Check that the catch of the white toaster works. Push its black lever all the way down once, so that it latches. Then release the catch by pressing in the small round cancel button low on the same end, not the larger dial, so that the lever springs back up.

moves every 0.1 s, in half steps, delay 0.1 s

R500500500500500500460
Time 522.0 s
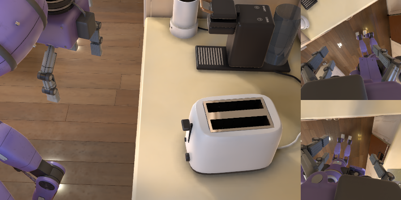C549 R464631379500600500470500405128e420600314 L472637461500600500470500405128e429599529

R504504501498496498460
R513512504495488495460
R521520507491480493500
R530528510487472490500
R536532512486468486460
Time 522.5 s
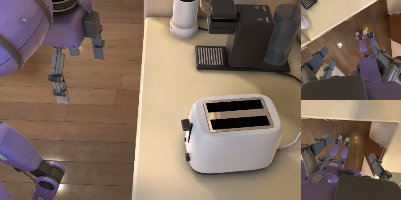C549 R468634380504600495481496402115e422601315 L472637461500600500470500405128e429599529

R536534514486468486460
R534534512484468486460e520502512
R536532512484468486460e518502512
R536532512486466486460e517506508
R536534514486466488460
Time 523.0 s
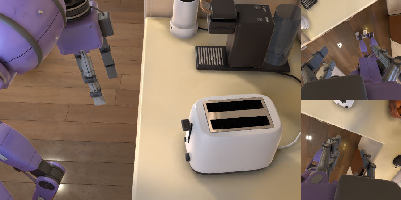C549 R478644384521597485510482402062e429602319 L472637461500600500470500405128e429599529

R536532514486468488460
R536532514486468486460
R534532514486466486460
R534532512486466486471
R536532512486468486500
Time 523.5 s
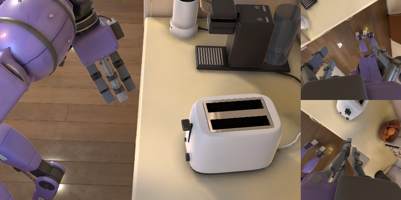C549 R488653388538591481537466414000e435606320 L472637461500600500470500405128e429599529

R536532512486468486500e512512502
R534532514484468486500e510510501
R534532514484466488500
R534532514486466488500
R536532514486468486500
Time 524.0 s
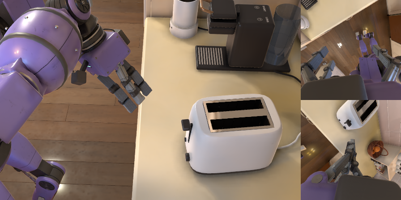C549 R498662391555582483556449435000e439610321 L472637461500600500470500405128e429599529

R534534514486468486500
R534532514486466486500
R534532514486466488500
R534532512486468488500
R536532514486468486500e507522491
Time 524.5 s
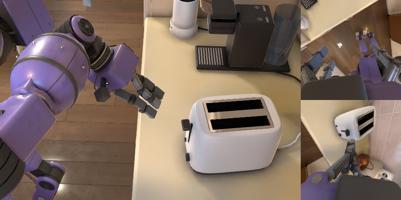C549 R507671395568572492565434462000e443617319 L472637461500600500470500405128e429599529

R536534514486468486500
R534532514486466486500
R534534514486466486500e501520490
R534532514486468488500e494486503
R532528514486470488500e490458515
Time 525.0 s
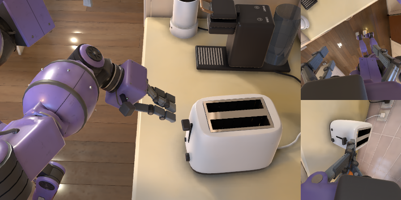C549 R517681399578563506563423493000e444623317 L472637461500600500470500405128e429599529

R526522511489474489500e492462517
R519518506491480493500e496476513
R512510502495488495500e497486508
hold
hold
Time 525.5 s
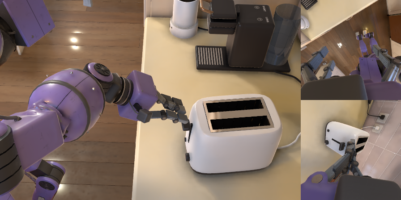C549 R523686401580557516556418511000e443616320 L472637461500600500470500405128e429599529

hold
hold
hold
hold
R500502500
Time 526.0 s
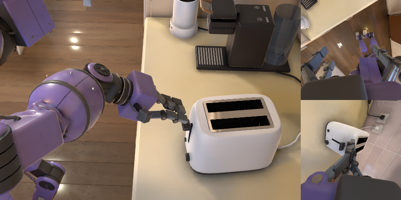C549 R523685401580557516556418511000e443616320 L472637461500600500470500405128e429599529

hold
hold
hold
hold
hold
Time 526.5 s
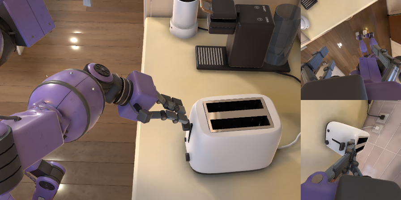C549 R523686401580557516556418511000e443616320 L472637461500600500470500405128e429599529

hold
hold
hold
R504508499
R506518499e507496509
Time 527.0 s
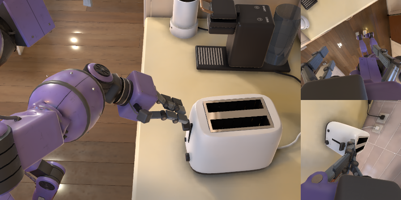C549 R523686401581557516556418511000e443616320 L472637461500600500470500405128e429599529

R506528499e510492515
R506530499
R502532500
R500532498
R500536500
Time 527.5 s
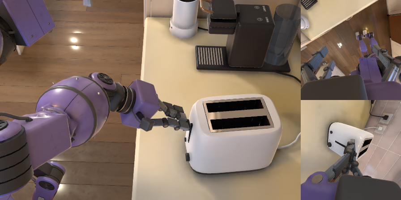C549 R524693401580557516556418511000e446617322 L472637461500600500470500405128e429599529

R500546500
R500558500
R500562500
R498562500
R500558500
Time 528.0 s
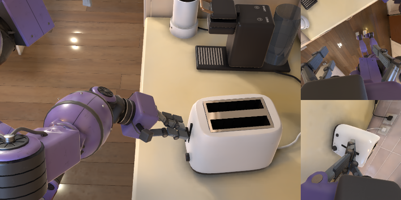C549 R524704401582556516555417511000e451626322 L471637461500600500470500405128e429599529

R500552500
R500542500
R498522500
R500512500
R500510500
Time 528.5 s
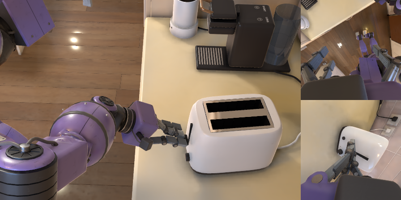C549 R524712401581556516555417511000e454633322 L471637461500600500470500405128e429599529

hold
hold
hold
hold
R493500505
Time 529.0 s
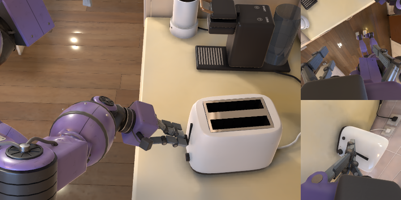C549 R524712401581556516555417511000e454633322 L471637461500600500470500405128e429599529

R483490512
R469494526e509486521
R464506535
R475534540
R492552535
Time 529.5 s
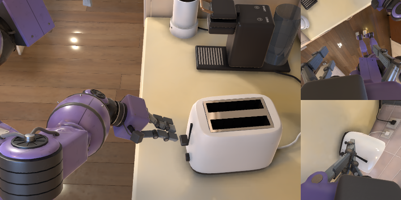C549 R517712407581557516556418511000e456631326 L471637461500600500470500405128e429599529

R507556525
R518546518
R519530510
R519516504
hold
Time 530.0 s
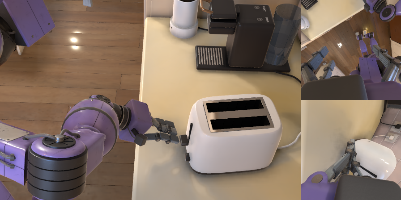C549 R521724412581557515556418511000e463641333 L472637461500600500470500405128e429599529

R504502499500500502500
hold
hold
hold
hold
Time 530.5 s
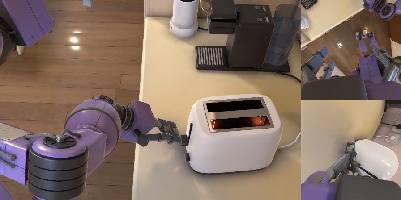C549 R522725412580558516557418511000e463642333 L472637461500600500470500405128e429599529

hold
hold
hold
hold
hold
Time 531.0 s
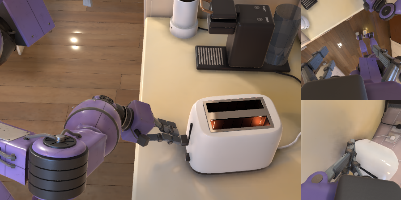C549 R522725412580558516557418511000e463642333 L472637461500600500470500405128e429599529

hold
hold
hold
hold
hold
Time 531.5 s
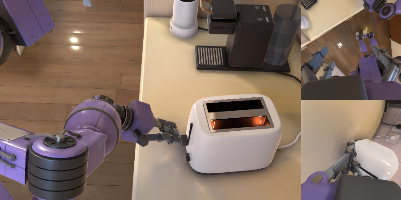C549 R522725412580558516557418511000e463642333 L472637461500600500470500405128e429599529

R504500501500500498500
R510500503
R514500502
R514500502
R512500502
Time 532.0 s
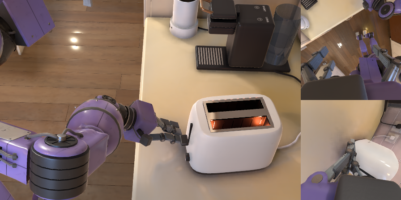C549 R524725413581557515556418511000e464642334 L472637461500600500470500405128e429599529

R510500501
R510500501
hold
R510500501
hold
